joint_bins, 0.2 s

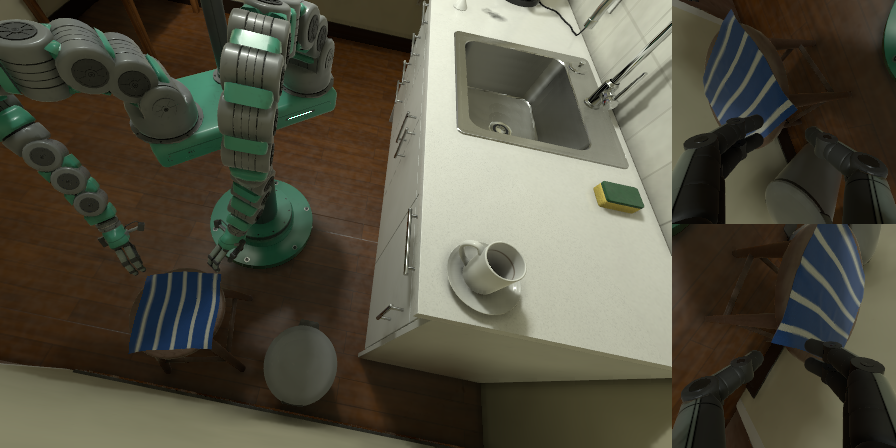R joints 86 27 30 34 -61 -5 -90, 221 -496 497, 62 2 -79, 79 2 62, 45, tips 0 -32 145, 12 30 146, -12 30 146. L joints -54 24 10 31 -22 -15 -19, 354 -257 519, 15 -54 -83, -26 79 -56, 45, tips 0 32 145, 12 -30 146, -12 -30 147. Camera 808 -222 1495, -36 33 -87, 53 84 11

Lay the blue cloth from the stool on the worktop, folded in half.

128 128 130 128 125 129 128 91 128 128 128 128 128 128 128 128 128 126 132 126 127 126 122 129 91 128 128 128 128 128 128 128 128 128
